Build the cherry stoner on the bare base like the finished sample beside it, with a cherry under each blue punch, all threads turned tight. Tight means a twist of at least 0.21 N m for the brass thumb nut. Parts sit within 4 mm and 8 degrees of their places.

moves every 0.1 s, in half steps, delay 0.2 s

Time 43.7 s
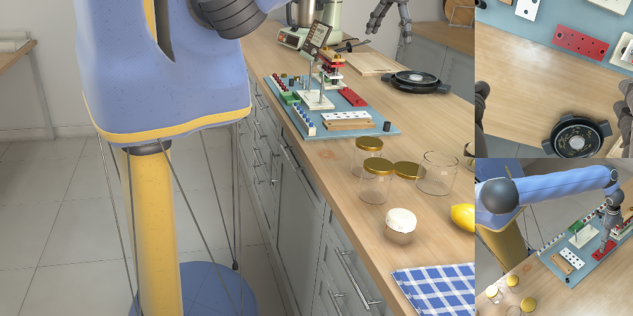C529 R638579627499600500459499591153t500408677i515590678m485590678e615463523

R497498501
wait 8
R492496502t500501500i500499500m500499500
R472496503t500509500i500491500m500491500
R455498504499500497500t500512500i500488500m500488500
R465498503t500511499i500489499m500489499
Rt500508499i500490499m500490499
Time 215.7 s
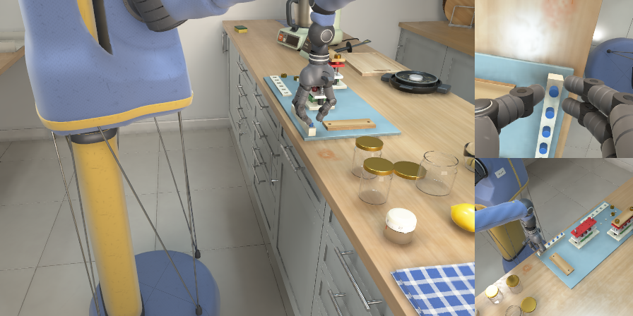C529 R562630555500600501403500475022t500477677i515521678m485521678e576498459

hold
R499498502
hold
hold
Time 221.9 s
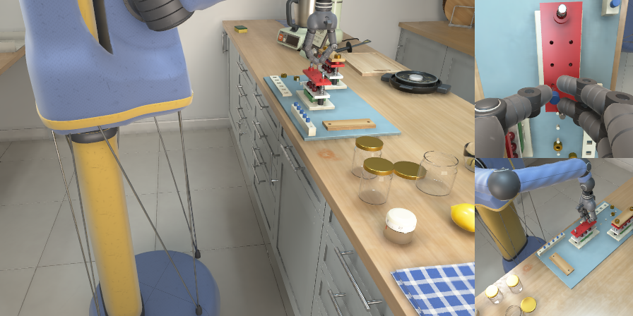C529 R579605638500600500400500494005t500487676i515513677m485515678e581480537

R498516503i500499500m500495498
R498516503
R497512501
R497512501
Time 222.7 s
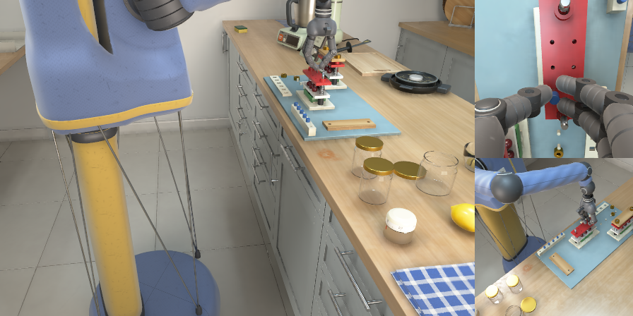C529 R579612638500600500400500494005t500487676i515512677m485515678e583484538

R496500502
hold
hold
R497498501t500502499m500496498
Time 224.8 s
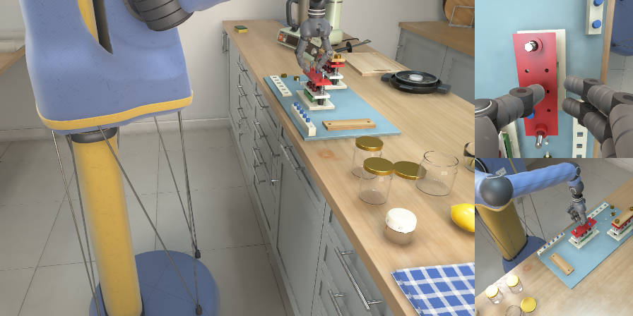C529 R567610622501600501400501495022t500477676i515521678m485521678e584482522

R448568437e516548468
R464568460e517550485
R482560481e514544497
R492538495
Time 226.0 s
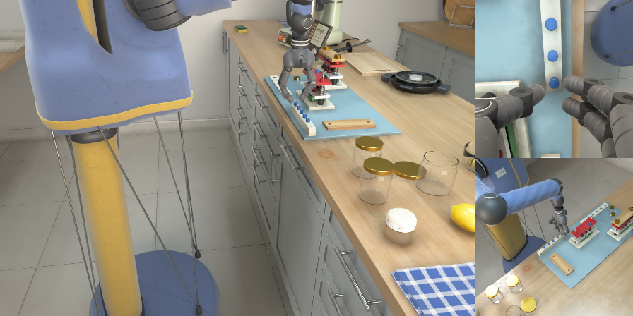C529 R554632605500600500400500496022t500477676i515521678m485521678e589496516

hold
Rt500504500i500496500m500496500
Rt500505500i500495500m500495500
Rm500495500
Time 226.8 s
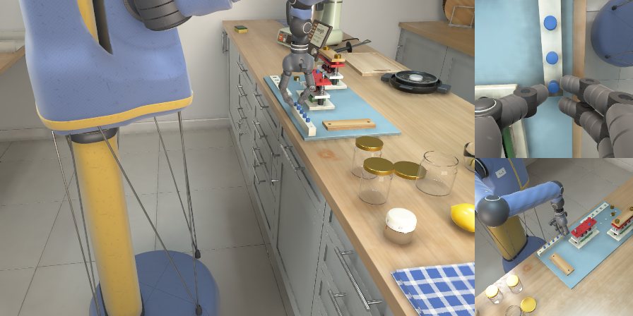C529 R554634605500600500400500496010t500483676i515515678m485515678e589497516

R497498501t500504498i500497498
Rt500505498i500496499m500497499
Ri500496499
Rt500503499
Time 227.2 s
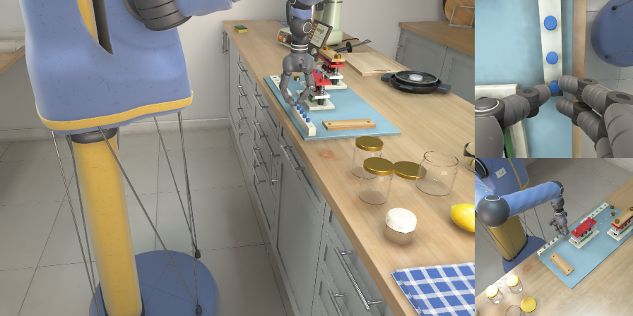C529 R554634605500600500400500496006t500485676i515515678m485513678e589497516

hold
hold
R497482501
R497466501
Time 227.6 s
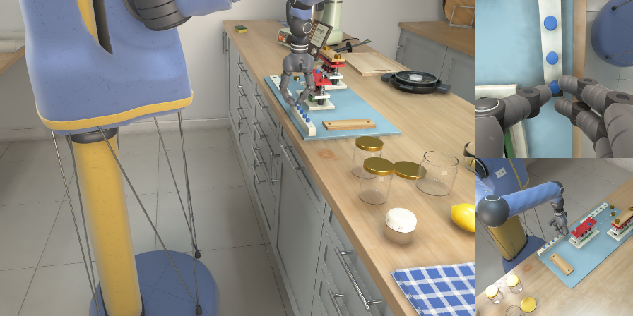C529 R554634605500600500400500496005t500486676i515514678m485511677e589497516

R497454501
R499444504e489462483
R515434517500496500500e486458493
R535430530500492500500e485458497
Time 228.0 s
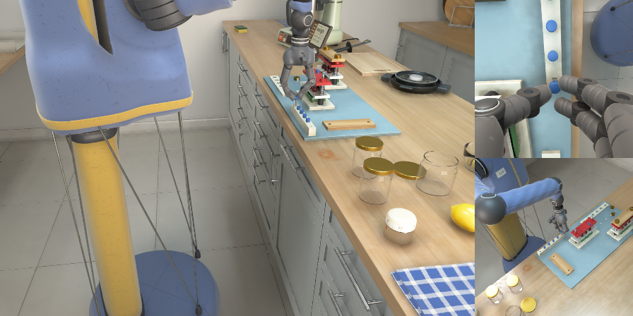C529 R555625605500600501400500496005t500486676i515515678m485511677e587490514

R555424543498488499500
R569418555498486499500
R577422562500484500500
R575440561500482500500e486470532
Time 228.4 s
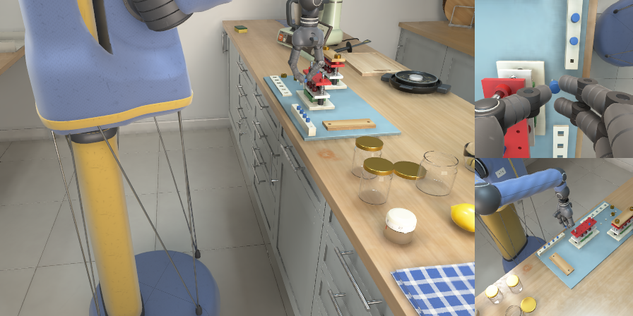C529 R566608614500600500401500488005t500486676i515515678m485511677e583480515

R559478548500486500500
R540512534499492497500
R519522515499496497500
R502514504
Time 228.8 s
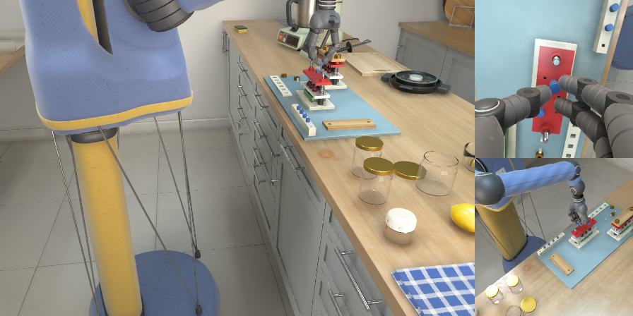C529 R580603624499600500403499478005t500486676i515515678m485511677e582477523

R496504499
hold
Ri500495498
hold
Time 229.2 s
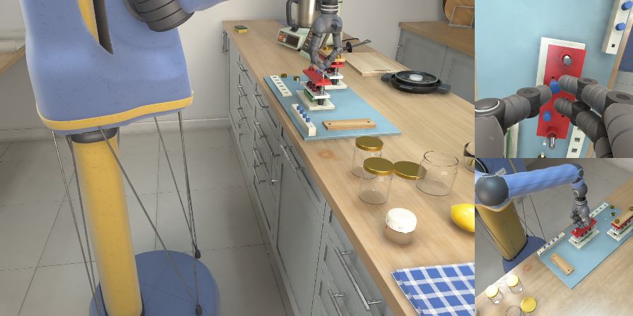C529 R581605624500600500403500477005t500486676i515515678m485511677e582479523

hold
hold
R498506503
R497516505
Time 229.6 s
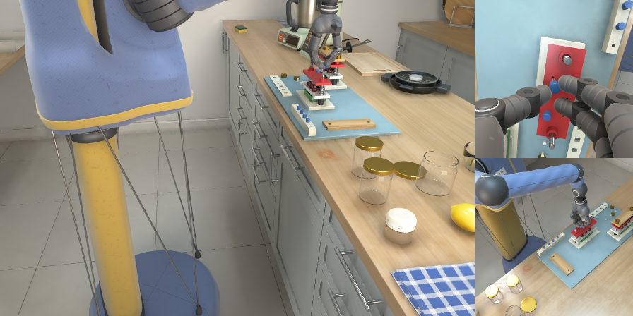C529 R581605625500600500403500477005t500486676i515514678m485511677e582479524

R498516503
R497512501
R497512501
R497514501
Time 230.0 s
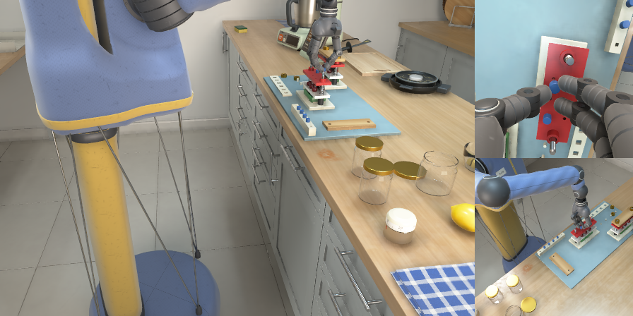C529 R581608625500600500403500477005t500486676i515514678m485511677e583481525

R498516503
R498516503
R499510502
R497502501
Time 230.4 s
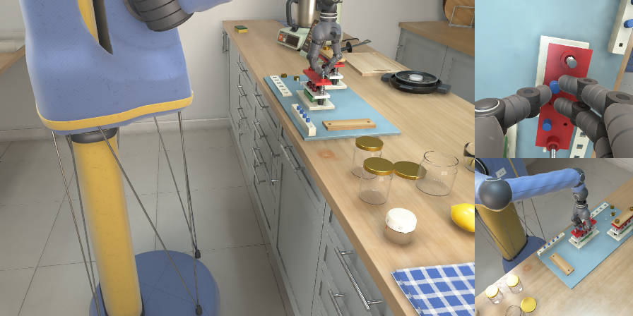C529 R581612625500600500403500477005t500486676i515514678m485511677e584484526

hold
hold
R497498501t500502500i500496499
R497500501t500501500i500499500
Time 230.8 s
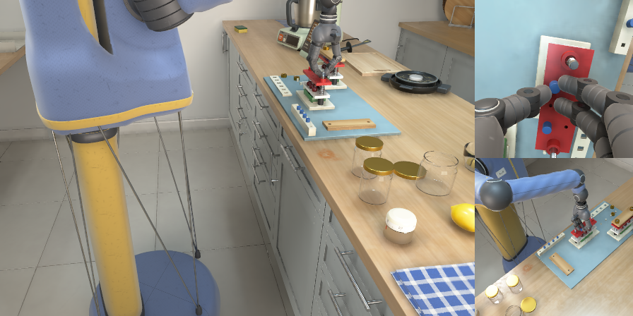C529 R581613625500600500403500477005t500486676i515514678m485511677e584484526

Rt500499500i500501500m500501500
R496496502t500498500i500502500m500503500
hold
hold
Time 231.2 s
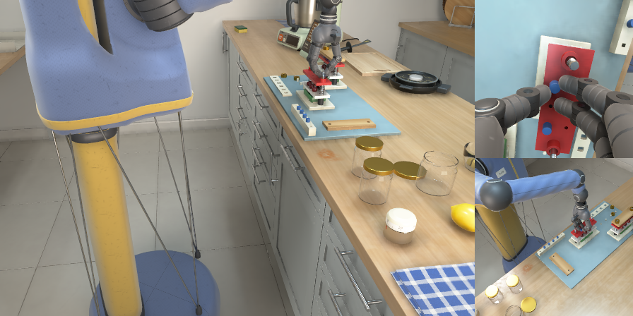C529 R581613625500600500403500477007t500484676i515516678m485512677e584484526

Rm500502500
Rt500499500m500502501
R497496501t500496500i500504500m500505501e501498496
R497486501t500494500i500505500m500507501e498492496
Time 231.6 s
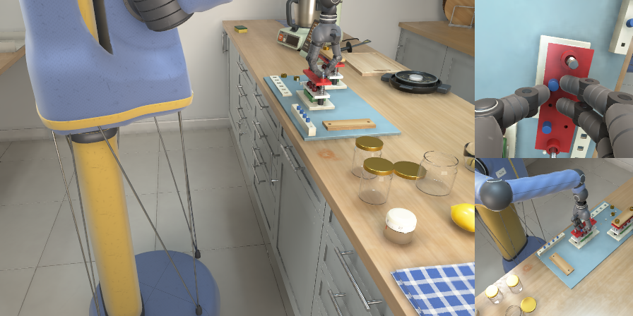C529 R581613625500600500403500477010t500483676i515516678m485515677e584484526

R493476500e496488495
R476472496500502500500e497488491
R454478489500506500500e498492489
R428498475500510500500e502502482
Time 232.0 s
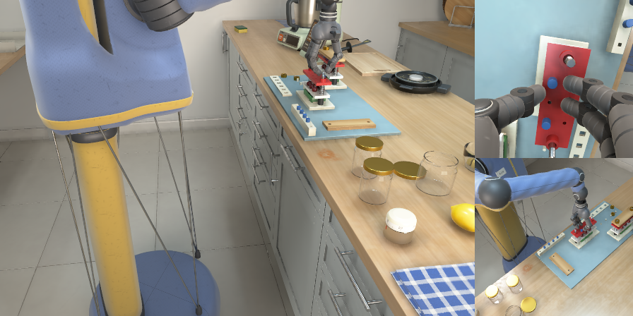C529 R579609625500600500403500478021t500478676i515521678m485521678e583481525

R411520461500512500500e506514476
R417536441500514500500e511526464
R432546425500514500500e514534449
R453552414499512502500e514540438
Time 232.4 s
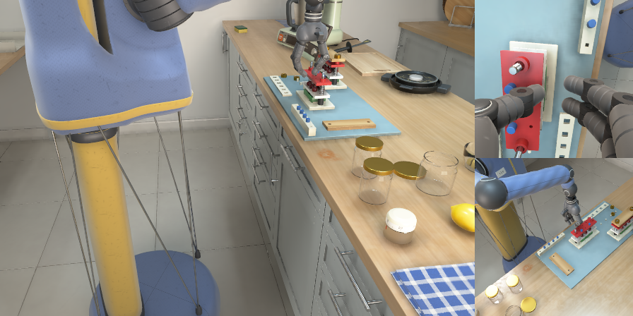C529 R563613616501600500401501487022t500477676i515521678m485521678e584482519

R472556412499512502500e513544432
R484554432499508502500e512542446
R491544458499504502500e509538468
R495530482e508526481
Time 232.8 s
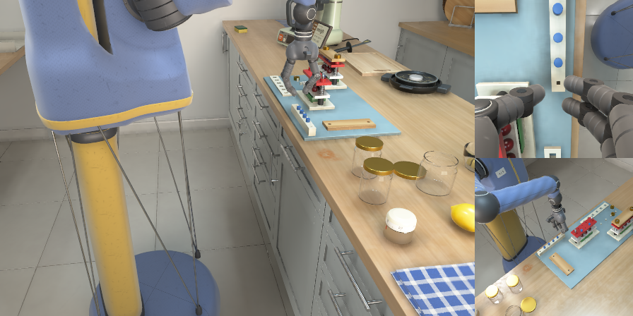C529 R556625598500600501400500495022t500477676i515521678m485521678e587491507

R497516498500502500500
hold
R497498501
hold
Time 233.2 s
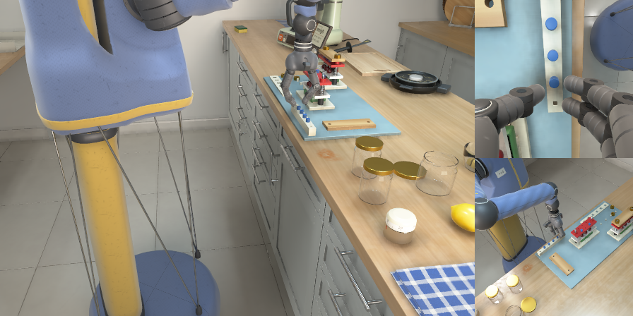C529 R556630596500600500400500496022t500477676i515521678m485521678e588494506

hold
R497500501
R497504498
R497512498
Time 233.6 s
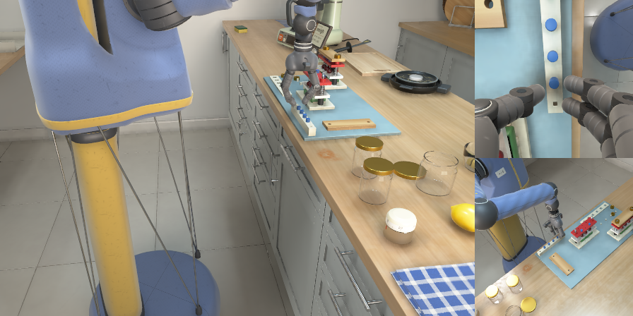C529 R556630595500600500400500496022t500477676i515521678m485521678e588494505

R497520501
R497514501
hold
hold
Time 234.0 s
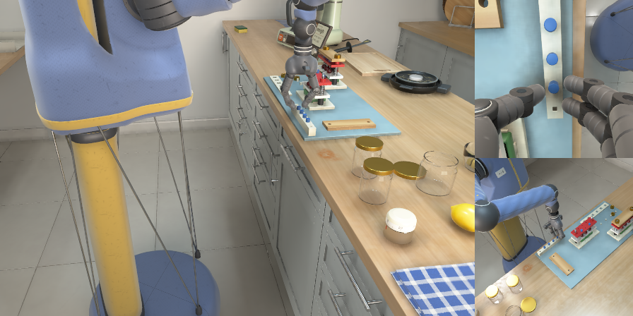C529 R556634595500600500400500496022t500477676i515521678m485521678e588497506

R496498502t500504500i500495500m500495500
hold
Rt500504500i500495500m500495500
Rt500504500i500495500m500494500
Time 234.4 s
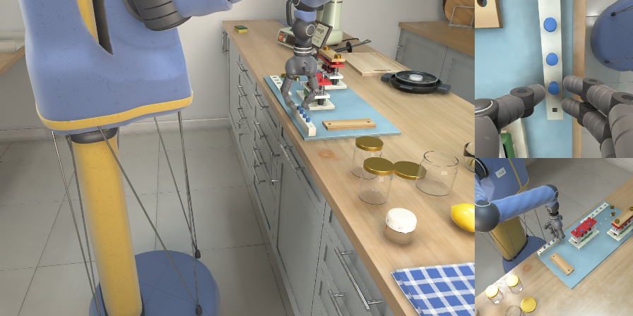C529 R556634595500600500400500496016t500480676i515518678m485518678e588497506

Rt500504500i500495500
Rt500502500i500499499m500499499
Rt500501499i500499499m500497498
Rt500503498i500497498m500496497
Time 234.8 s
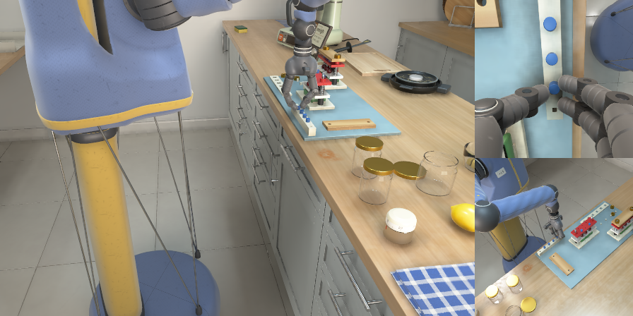C529 R555634595500600500400500496009t500484677i515514678m485516679e588497506

Ri500497499m500495498
hold
hold
R499482502
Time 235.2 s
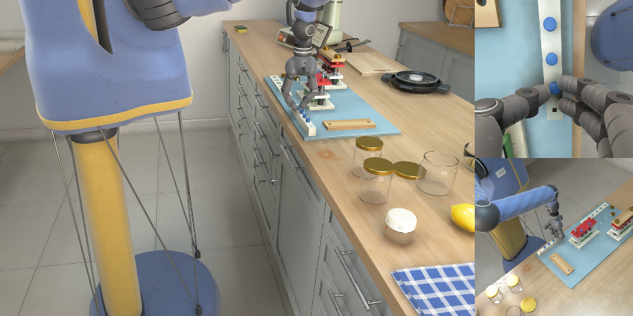C529 R555634595500600500400500496008t500484675i515514677m485516678e588497506

R497466501
R497452501e489468488
R498446503500498500500i500497499
R509440523500492500500
